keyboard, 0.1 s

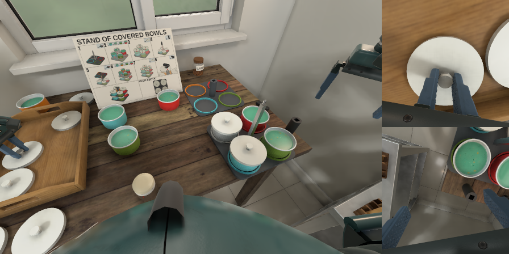R 390 245 306, 0 100 0, -78 0 62, 110. L -597 460 303, 0 100 0, -14 0 -99, 21. Base. Camera 493, 0 74 67, 100 0 0

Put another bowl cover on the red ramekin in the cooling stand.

L> r2 x8
